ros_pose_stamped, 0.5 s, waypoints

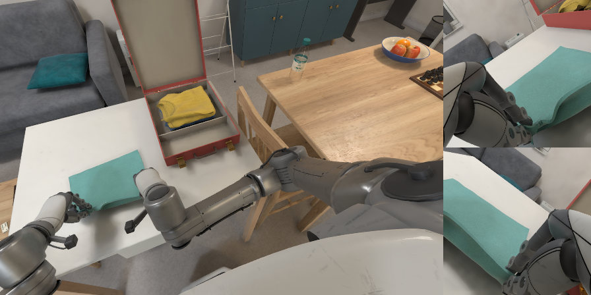R 488 62 46, 24 10 -97, 96 13 25, 0, tips 16 38 136, 24 55 136, 6 53 136, -11 52 131. L 508 251 45, 23 -14 -96, -96 14 -25, 0, tips 17 -42 135, 27 -57 136, 7 -58 136, -11 -51 131. Base. Head -24 53. Camera 121 -29 683, 54 -25 -80, -41 -91 0
right_pose: {position: {x: 0.4883, y: 0.0624, z: 0.0460}, orientation: {x: 0.648, y: 0.750, z: 0.117, w: 0.056}}
right_gripper: {position: 0.0000}
right_thumb: {thumb_x: 0.0163, thumb_y: 0.0380, thumb_z: 0.1359}
right_index: {index_x: 0.0241, index_y: 0.0547, index_z: 0.1358}
right_middle: {middle_x: 0.0064, middle_y: 0.0535, middle_z: 0.1360}
right_ring: {ring_x: -0.0113, ring_y: 0.0517, ring_z: 0.1315}
left_pose: {position: {x: 0.5082, y: 0.2515, z: 0.0449}, orientation: {x: -0.642, y: 0.754, z: -0.130, w: 0.041}}
left_gripper: {position: 0.0000}
left_thumb: {thumb_x: 0.0170, thumb_y: -0.0416, thumb_z: 0.1352}
left_index: {index_x: 0.0267, index_y: -0.0565, index_z: 0.1365}
left_middle: {middle_x: 0.0068, middle_y: -0.0582, middle_z: 0.1357}
left_ring: {ring_x: -0.0113, ring_y: -0.0513, ring_z: 0.1314}
base: {forward: 0.0000, left: 0.0000, turn_left: 0.000}
head: {pan: -0.425, tilt: 0.930}

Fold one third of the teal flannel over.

right_pose: {position: {x: 0.4839, y: 0.0624, z: 0.0419}, orientation: {x: 0.648, y: 0.750, z: 0.116, w: 0.055}}
right_thumb: {thumb_x: 0.0202, thumb_y: 0.0672, thumb_z: 0.1249}
right_index: {index_x: 0.0212, index_y: 0.0392, index_z: 0.1297}
right_middle: {middle_x: 0.0057, middle_y: 0.0451, middle_z: 0.1314}
right_ring: {ring_x: -0.0113, ring_y: 0.0516, ring_z: 0.1315}
left_pose: {position: {x: 0.5048, y: 0.2522, z: 0.0408}, orientation: {x: -0.642, y: 0.754, z: -0.130, w: 0.041}}
left_thumb: {thumb_x: 0.0199, thumb_y: -0.0663, thumb_z: 0.1252}
left_index: {index_x: 0.0212, index_y: -0.0398, index_z: 0.1292}
left_middle: {middle_x: 0.0058, middle_y: -0.0501, middle_z: 0.1317}
left_ring: {ring_x: -0.0113, ring_y: -0.0518, ring_z: 0.1313}
base: {forward: 0.0001, left: 0.0000, turn_left: 0.000}
